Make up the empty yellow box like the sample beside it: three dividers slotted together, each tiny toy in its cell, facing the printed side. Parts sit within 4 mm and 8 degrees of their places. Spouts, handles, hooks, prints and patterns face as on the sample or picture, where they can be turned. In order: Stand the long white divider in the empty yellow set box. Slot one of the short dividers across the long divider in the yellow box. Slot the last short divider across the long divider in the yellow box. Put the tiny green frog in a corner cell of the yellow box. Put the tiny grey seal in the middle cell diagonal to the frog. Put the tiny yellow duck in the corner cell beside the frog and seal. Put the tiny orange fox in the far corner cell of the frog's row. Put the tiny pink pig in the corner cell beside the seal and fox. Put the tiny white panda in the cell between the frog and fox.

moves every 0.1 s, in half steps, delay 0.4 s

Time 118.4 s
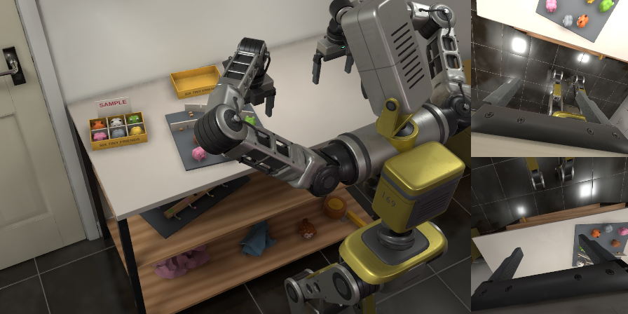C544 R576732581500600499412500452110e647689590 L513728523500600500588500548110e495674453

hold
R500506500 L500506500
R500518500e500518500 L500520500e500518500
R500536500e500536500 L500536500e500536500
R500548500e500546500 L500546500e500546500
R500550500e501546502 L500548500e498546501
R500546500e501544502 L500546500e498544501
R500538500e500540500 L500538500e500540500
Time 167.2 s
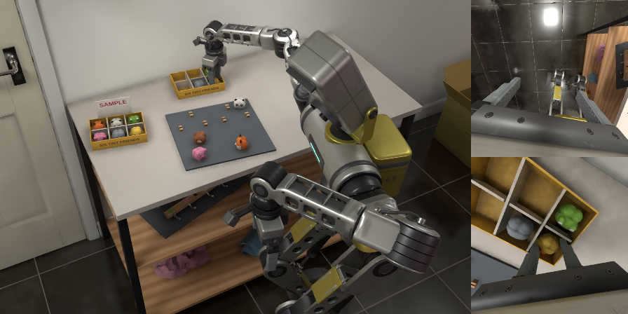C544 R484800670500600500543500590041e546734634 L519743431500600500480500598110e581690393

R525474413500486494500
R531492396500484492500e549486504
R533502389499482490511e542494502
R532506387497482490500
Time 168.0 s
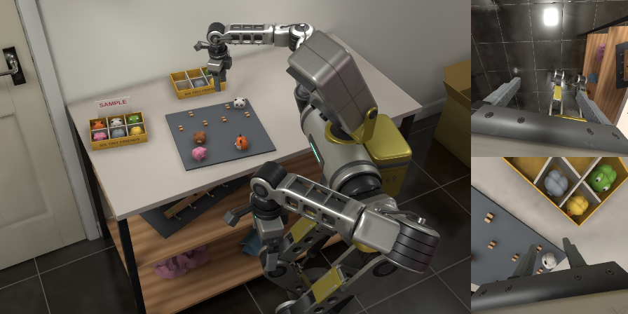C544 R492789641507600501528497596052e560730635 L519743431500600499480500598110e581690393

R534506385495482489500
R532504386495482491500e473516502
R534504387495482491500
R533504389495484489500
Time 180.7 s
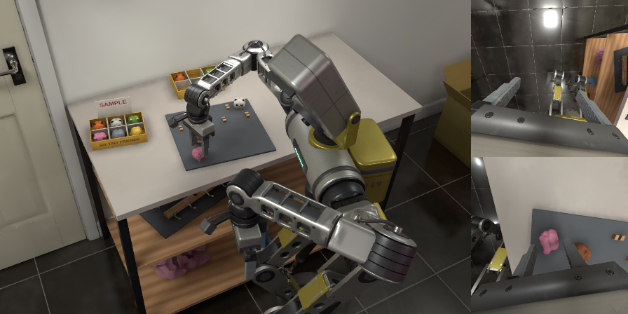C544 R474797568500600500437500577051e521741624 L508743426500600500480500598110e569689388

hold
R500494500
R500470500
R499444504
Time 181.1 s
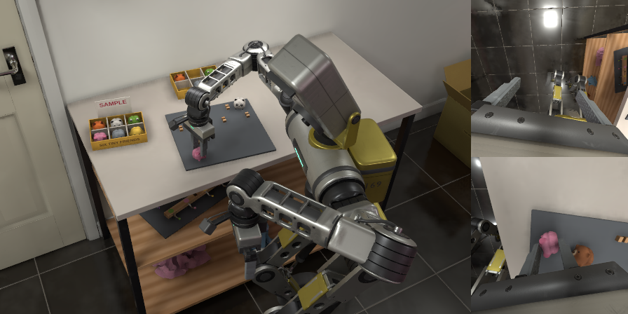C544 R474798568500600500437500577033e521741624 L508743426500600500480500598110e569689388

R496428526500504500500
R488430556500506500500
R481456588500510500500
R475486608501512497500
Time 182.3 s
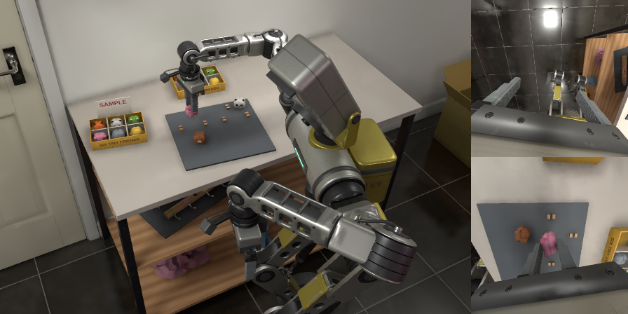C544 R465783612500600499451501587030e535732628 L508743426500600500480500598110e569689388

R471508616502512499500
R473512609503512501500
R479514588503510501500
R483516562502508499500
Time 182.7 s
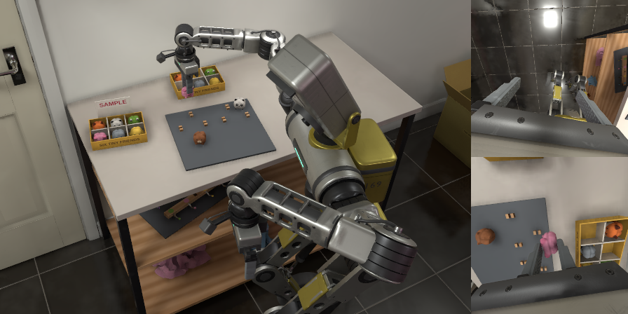C544 R460783638500600500459500591030e530734627 L508743426500600500480500598110e569689388

R489510533
hold
hold
hold
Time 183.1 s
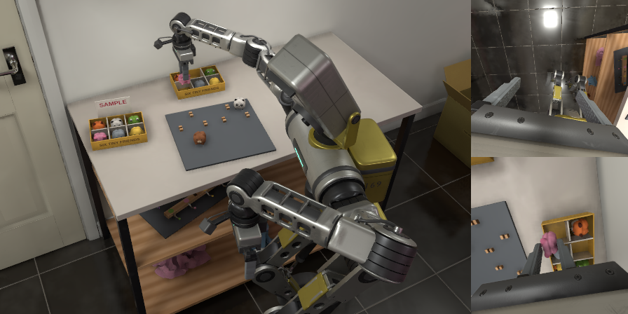C544 R456785658500600500467500594030e518739623 L508743426500600500480500598110e569689388

R498502501
hold
R497510499
R497532499
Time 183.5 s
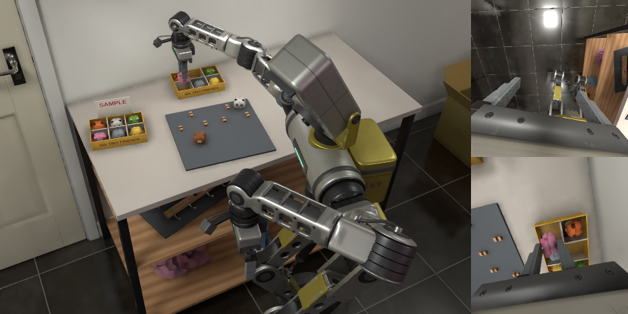C544 R455786659500600500467500594030e517739622 L508743426500600500480500598110e569689388

R497550499
R498554501
R500544500498500501500e500504500
R500530500
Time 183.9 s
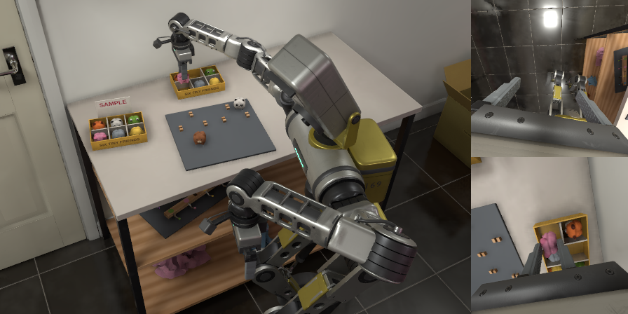C544 R455789659500600501467499594030e516740622 L508743426500600500480500598110e569689388

R500514500
hold
hold
hold
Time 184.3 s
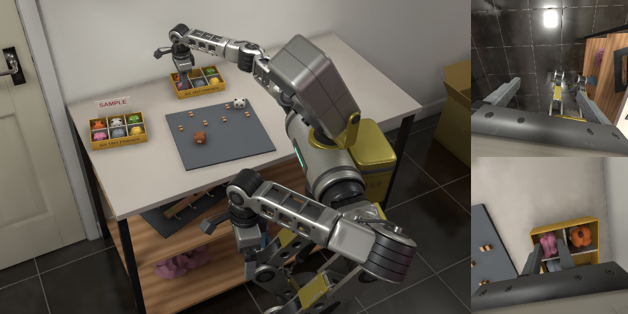C544 R455798659500600500467500594030e516742622 L508743426500600500480500598110e569689388

R500500500500500500507
hold
hold
hold
R500486500
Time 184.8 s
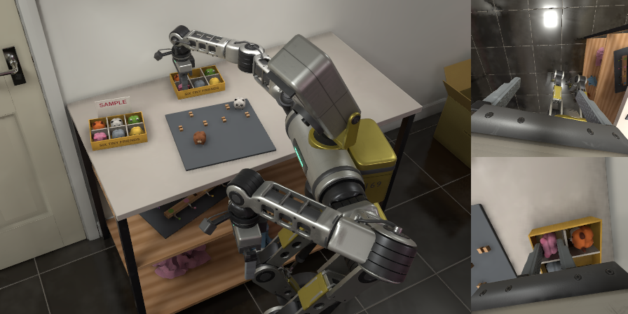C544 R455799659500600500467500594030e516742622 L508743426500600500480500598110e569689388

R500456500
R511440496501504502500
R538456486502510506500
R560476477500514508500
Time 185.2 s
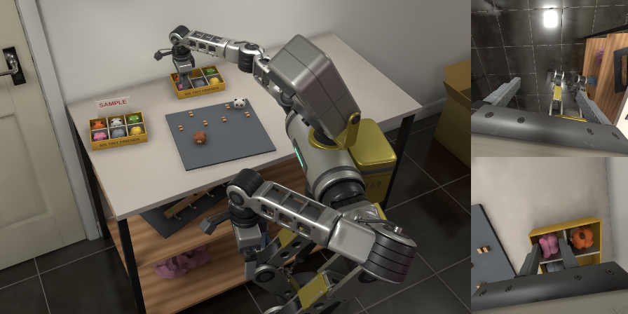C544 R455798659500600500467500594037e516742622 L508743426500600500480500598110e569689388

R578490468499516509500
R587500463499520511514e624436516
R594506460497522511500
R594508460495522512500
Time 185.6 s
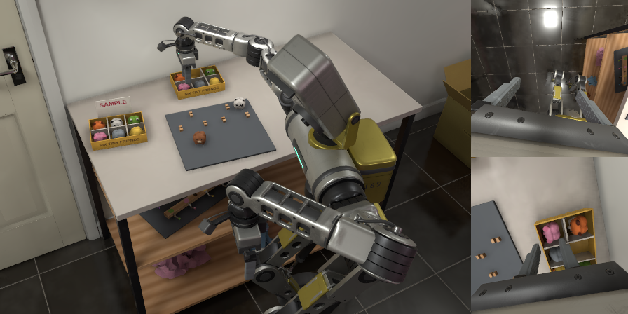C544 R462789657496600501473498596037e530735627 L508743426500600500480500598110e569689388

R594506460497522511500
R594506458498522513500
R592506459496522514500
R589506464495520512500e600482459
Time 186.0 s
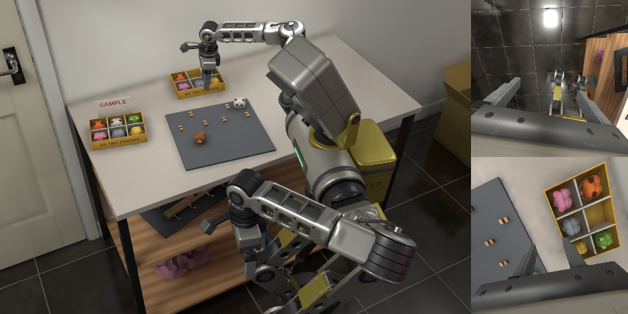C544 R481789648488599502488497599051e556722628 L508743426500600500480500598110e569690388

R575504471495516510500
R554504477496512508500
R527502487499508503500
hold
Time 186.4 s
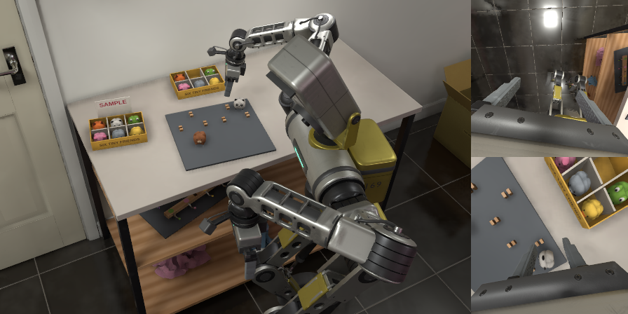C544 R501790640479598503505498600051e579714620 L508743426500600500480500598110e569689388

R500500500
hold
R500502500
R501516502
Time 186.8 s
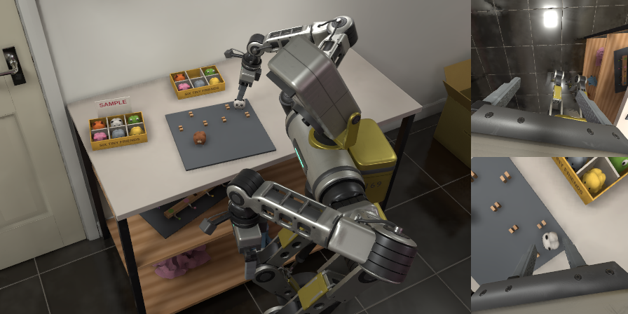C544 R508791636476597503511500599051e587713615 L508743426500600500480500598110e569689388

R501532502497498499500
R500538500
R500536500
R500522500
R500508500
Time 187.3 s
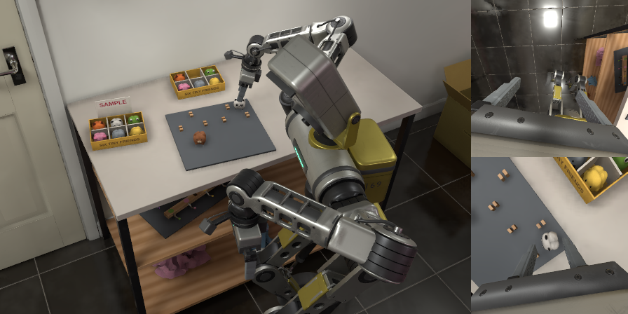C544 R508794637476597502510500599051e586714616 L508743426500600500480500598110e569689388

hold
hold
R501500502500500500478
hold
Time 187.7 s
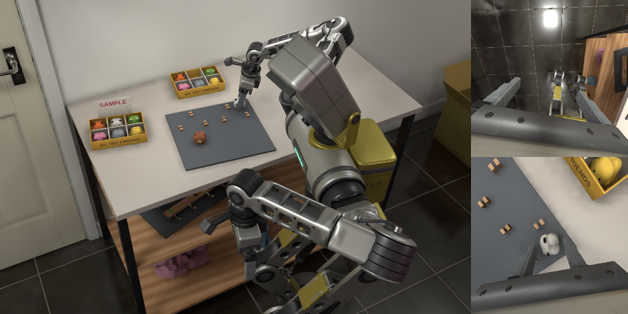C544 R508799636476597502510501599051e584715617 L508743426500600500480500598110e569689388

R500500500
hold
R500496500
R500470500
R499440503e517490486
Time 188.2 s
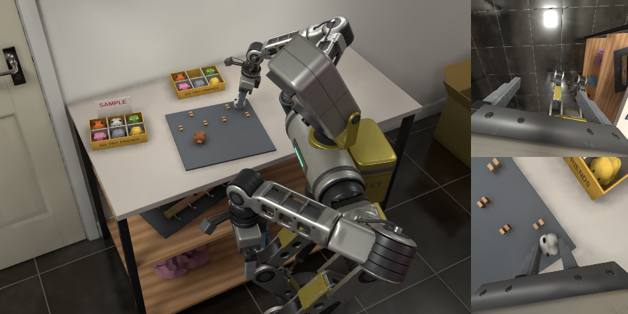C544 R508799637476597502510501599032e584715617 L508743426500600500480500598110e569689388

R484426515502496499500e503496497
R463432535502490499500e479502513
R440462556502482499500
R425490569503478501500
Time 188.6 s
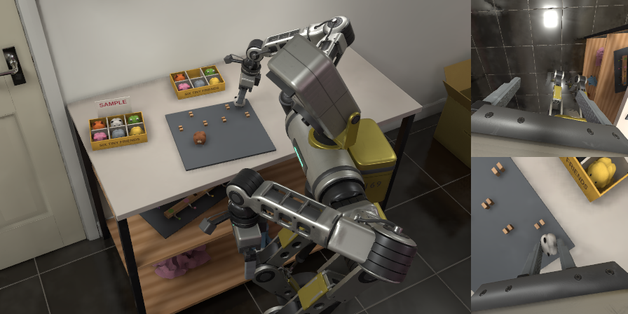C544 R508793637476597502510501599030e586714616 L508743426500600500480500598110e569690388

R419500575503478501500
R419502577503478501500
R419502577504478501500
R421502577504478501500
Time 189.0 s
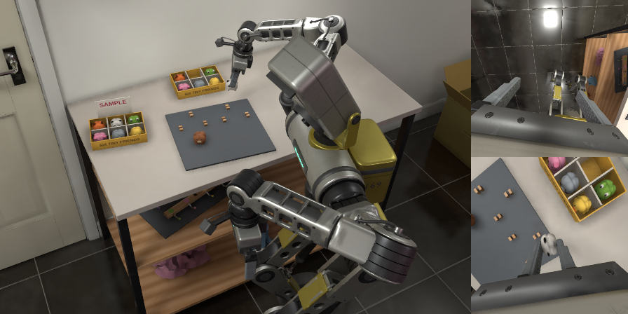C544 R497784648476597501498499600030e576716622 L508743426500600500480500598110e569690388

R426506571504478501500
R433510567504480501500
R442512558504484501500
R455512545504488501500
